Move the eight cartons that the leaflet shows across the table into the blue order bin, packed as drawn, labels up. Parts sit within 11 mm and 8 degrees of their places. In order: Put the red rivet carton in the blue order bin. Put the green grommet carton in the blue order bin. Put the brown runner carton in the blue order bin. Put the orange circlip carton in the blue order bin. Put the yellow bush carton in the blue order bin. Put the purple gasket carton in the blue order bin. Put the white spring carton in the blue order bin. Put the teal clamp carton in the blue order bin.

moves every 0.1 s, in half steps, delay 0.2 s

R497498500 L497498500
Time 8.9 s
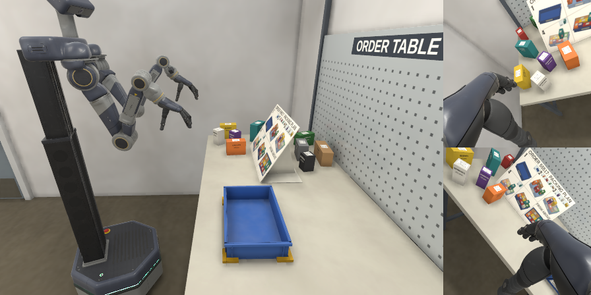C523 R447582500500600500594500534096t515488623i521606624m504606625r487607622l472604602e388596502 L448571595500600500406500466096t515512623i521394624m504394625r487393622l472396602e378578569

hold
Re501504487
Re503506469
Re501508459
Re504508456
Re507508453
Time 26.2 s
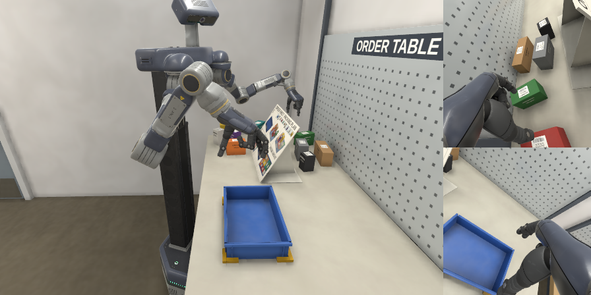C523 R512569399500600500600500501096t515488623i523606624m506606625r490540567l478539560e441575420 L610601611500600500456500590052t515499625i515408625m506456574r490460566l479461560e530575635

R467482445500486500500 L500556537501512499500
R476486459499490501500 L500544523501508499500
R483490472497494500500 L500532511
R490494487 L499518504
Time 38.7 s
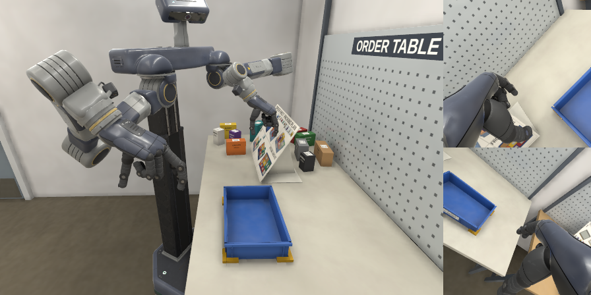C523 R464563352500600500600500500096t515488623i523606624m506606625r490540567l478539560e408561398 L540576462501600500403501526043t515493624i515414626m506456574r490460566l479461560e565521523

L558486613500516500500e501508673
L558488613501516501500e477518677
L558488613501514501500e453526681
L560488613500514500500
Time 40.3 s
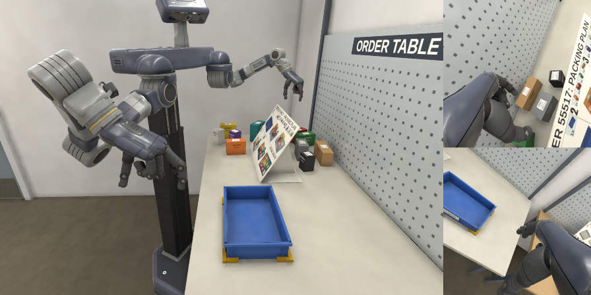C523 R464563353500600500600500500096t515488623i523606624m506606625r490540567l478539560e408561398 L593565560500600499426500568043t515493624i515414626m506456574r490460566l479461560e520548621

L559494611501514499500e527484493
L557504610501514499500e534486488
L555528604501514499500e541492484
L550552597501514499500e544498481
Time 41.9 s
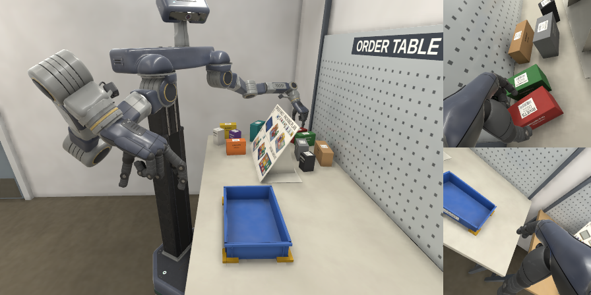C523 R464563353500600500600500500096t515488623i523606624m506606625r490540567l478539560e408561398 L619618608500600500454500589043t515493624i515414626m506456574r490460566l479461560e539562607

hold
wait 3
L499498499
hold
hold
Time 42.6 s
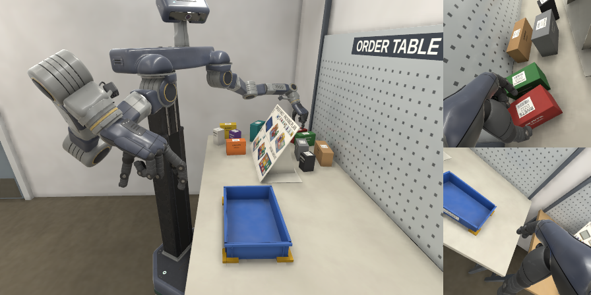C523 R464563353500600500600500500096t515488623i523606624m506606625r490540567l478539560e408561398 L619620607500600500454500589043t515493624i515414626m506456574r490460566l479461560e539563606

L497500500
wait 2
L500506497
L503516494499502501500
L501524496
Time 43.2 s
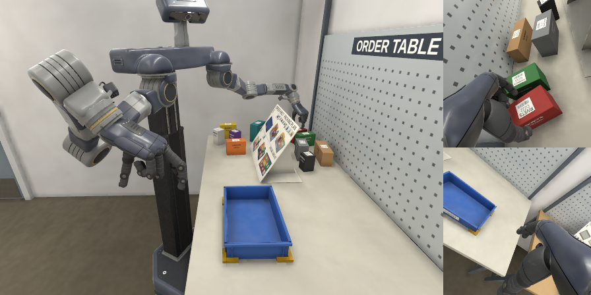C523 R464563353500600500600500500096t515488623i523606624m506606625r490540567l478539560e408561398 L619620607500600500454500589043t515493624i515414626m506456574r490460566l479461560e539563606

L501524499e507500493
L499522501
L497518503
L497510500
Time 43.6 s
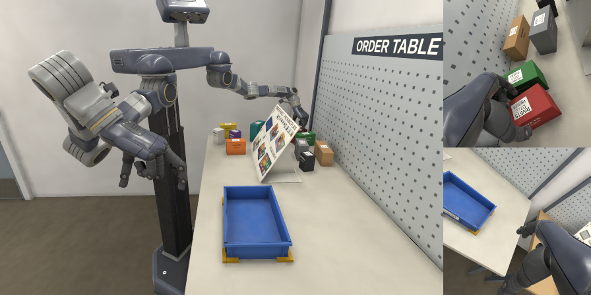C523 R464563353500600500600500500096t515488623i523606624m506606625r490540567l478539560e408561398 L620625606500600500455500589043t515493624i515414626m506456574r490460566l479461560e542563604

hold
hold
hold
L497500500t500492500i500507500
Lt500488500i500511500
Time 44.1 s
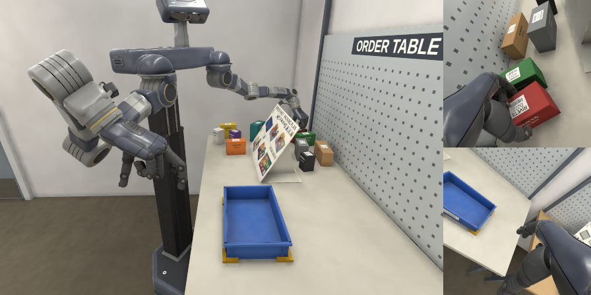C523 R464563353500600500600500500096t515488623i523606624m506606625r490540567l478539560e408561398 L620627606500600500455500589043t515493624i515414626m506456574r490460566l479461560e542564604

L499502501t500489500i500511500
Lt501500500i500501500
Lt501493499i501508499m500500498r500500498l500500498
Lt501484497i502516497m500500497r500500497
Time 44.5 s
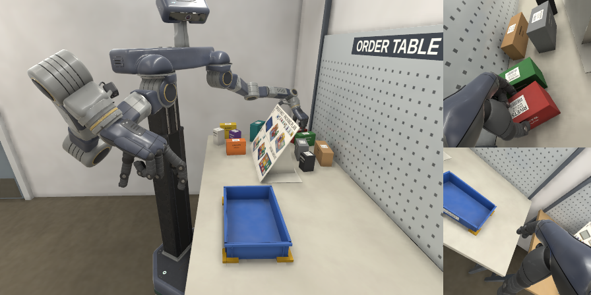C523 R464563353500600500600500500096t515488623i523606624m506606625r490540567l478539560e408561398 L620627606500600500455500589032t515485624i515420626m506456574r490460566l479461560e542564603

L499498501t501482497i502519497m500500497r500500497l501500497
L499494501t501478496i502523496m500500497r500500497
L497486500m500500497r500500497l501499498
L497476500m500500497r500500497l501499498
L497462500m500500497r500500497l500500498
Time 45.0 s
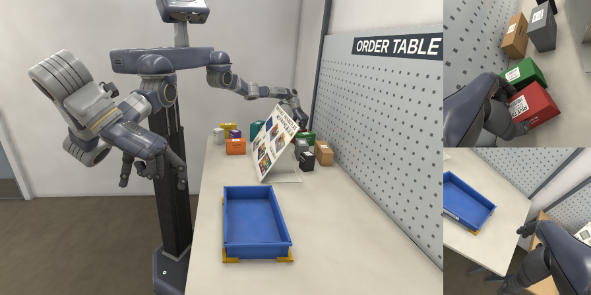C523 R464563353500600500600500500096t515488623i523606624m506606625r490540567l478539560e408561398 L620627606500600500455500589030t515483624i516421626m506456571r490460562l479461557e542564603

L497448500500498500500m500500497l500500498
L497444500500496500500m500500497r500499497l500500498
L497446500500496500500
L497454500m500500497l500499498
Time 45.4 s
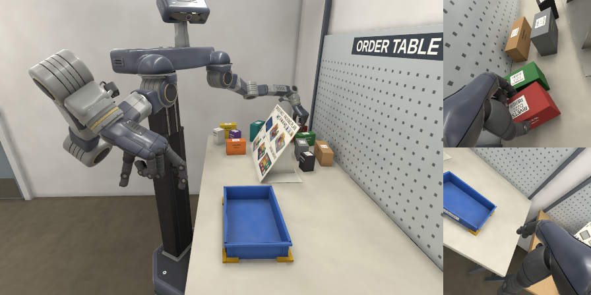C523 R464563353500600500600500500096t515488623i523606624m506606625r490540567l478539560e408561398 L620621606499600500454500589030t515484624i516422626m506456567r490460559l479460554e540562606

L499464499499498499500
L497478500m500499498r500499499
L497490500e499492504
Le501492501
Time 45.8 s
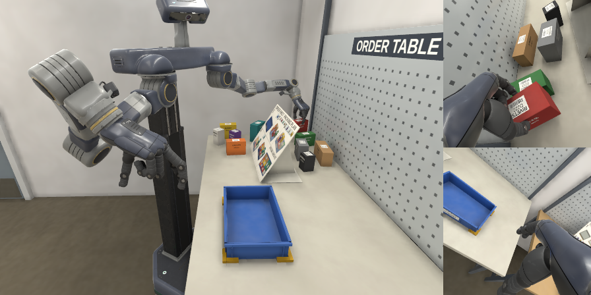C523 R464563353500600500600500500096t515488623i523606624m506606625r490540567l478539560e408561398 L620611606500600500452500588030t515484624i516421626m506456563r490459557l478459552e538560608

Lr499498499l500499500
hold
Le503510494
Le506518489
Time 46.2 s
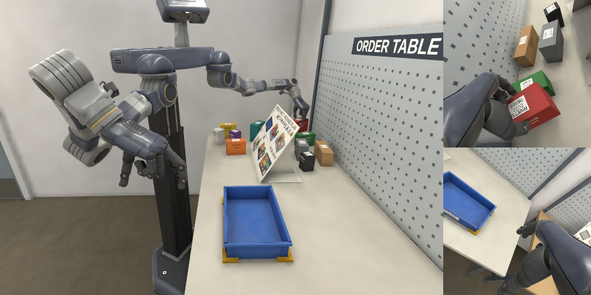C523 R464563353500600500600500500096t515488623i523606624m506606625r490540567l478539560e408561398 L620611606500600499452500588031t515484624i516421626m506455562r490458556l478459551e538559609

Le508520486
Le507520484
Le508520483
Le511518483
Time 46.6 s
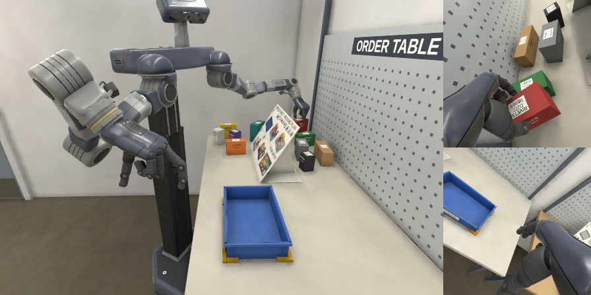C523 R464563353500600500600500500096t515488623i523606624m506606625r490540567l478539560e408561398 L620611606500600499452501588031t515484624i516422626m506455562r490457556l478458551e539563607

L497482500
L497460500
L497436500501498499500
L497420500500494500500
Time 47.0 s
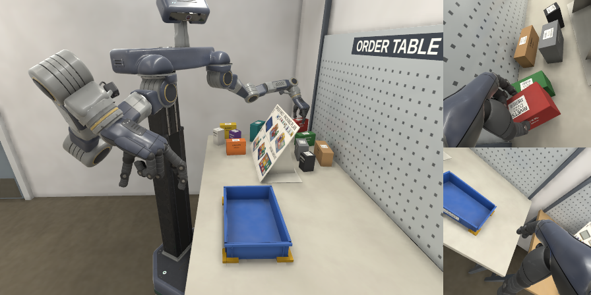C523 R464563353500600500600500500096t515488623i523606624m506606625r490540567l478539560e408561398 L620610606500600499452501588031t515484624i516422626m506455562r490457556l478458551e540566604

L496400499500492500500e500462517
L497382497500492500500e500450517
L491374492500490500500e504450516
L484372485500488500500e500454514
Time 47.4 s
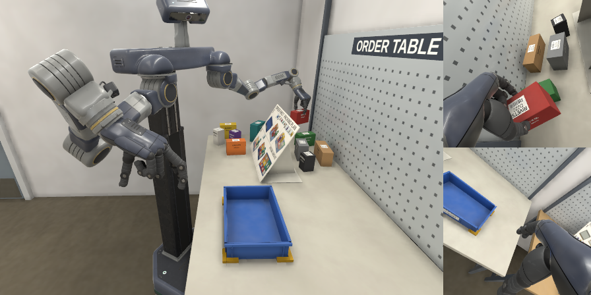C523 R464563353500600500600500500096t515488623i523606624m506606625r490540567l478539560e408561398 L620593606500600500449500586031t515484624i516422626m506455562r490457556l478458551e540561607

L470380468500488500500e492468514
L456390448500488500500t503478495e486482514
L440414430499488501500e479504513
L429440416499488501500e475520512
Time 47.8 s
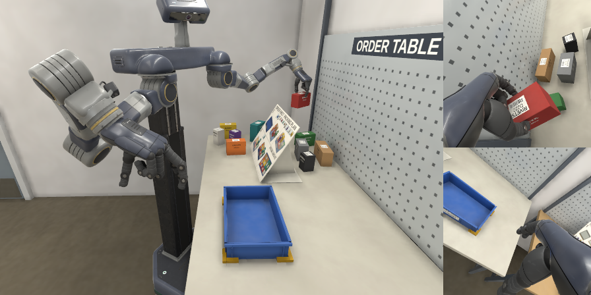C523 R464563353500600500600500500096t515488623i523606624m506606625r490540567l478539560e408561398 L617566602500600500442500581031t515484624i516422626m506455562r490457556l478458551e539551610

L421466406499486501500e473534507
L420486402499486501500e476540502
L417498402499486501500e479538499
L417502402499486501500e487532496
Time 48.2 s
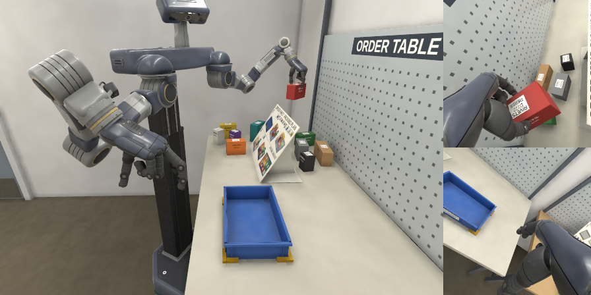C523 R464563353500600500600500500096t515488623i523606624m506606625r490540567l478539560e408561398 L602553584500600500434500575030t516483624i516421626m506455562r490457556l478458551e534555613

L419504400497486500500e486514503
L420504399497486500500e486492511
L420504399499486501500e504482507
L421504397499486501500e528478497
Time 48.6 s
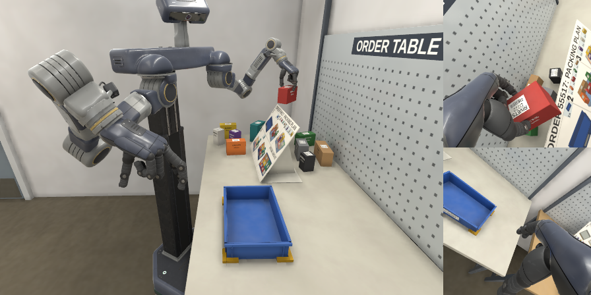C523 R464563353500600500600500500096t515488623i523606624m506606625r490540567l478539560e408561398 L584554562501600501426500567030t516483624i516421626m506455562r490457556l478458551e530561613

L426504396499486501500e534440500
L428504393499486501500e549414493
L430504392499486501500e587414457
L431504390496486501500
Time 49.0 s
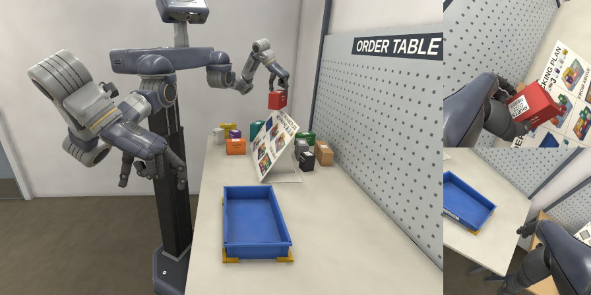C523 R464563353500600500600500500096t515488623i523606624m506606625r490540567l478539560e408561398 L567555539501600501419500559030t516483624i516421626m506455562r490457556l478458551e533553614

L438502394497486500500t500478495
L444500403499486501500e601414369
L448500407499486501500e595452335
L451502407497486500500e568456328
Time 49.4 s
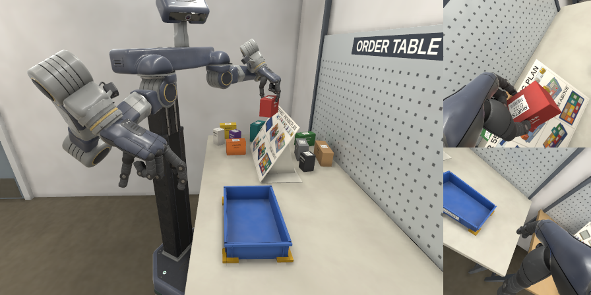C523 R464563353500600500600500500096t515488623i523606624m506606625r490540567l478539560e408561398 L553557515501600501413500550030t516483624i516421626m506455562r490457556l478458551e554532599

L450502406497488500500e531440337
L448500399497486500500e509438340
L445502390497486500500e483436340
L448502384500486500500e468446350
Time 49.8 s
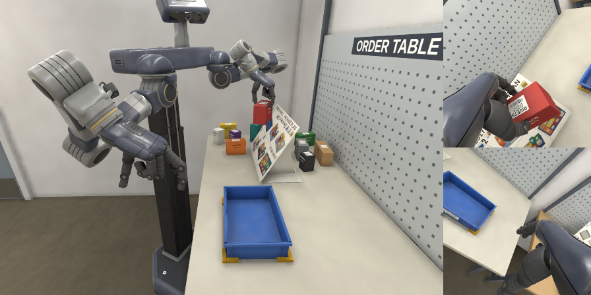C523 R464563352500600500600500500096t515488623i523606624m506606625r490540567l478539560e408561398 L542558494500600500409500541030t515483624i516421626m506455562r490457556l478458551e569519562

L451502384499486501500e458472360
L454502384497486500500e451490370
L457502384497488500500e442500379
L457504384499488501500e435508389
